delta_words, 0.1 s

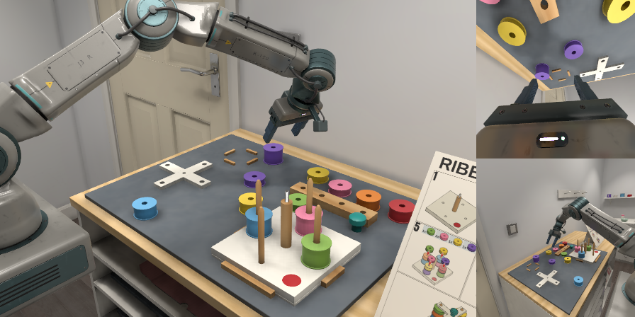R 94 450 1080, -29 83 48, -86 -1 -50, 74. Base. Camera 597, -1 43 90, 100 3 0

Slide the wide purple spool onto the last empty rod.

R left 5 down 20 away 55 cw 2 B500500500
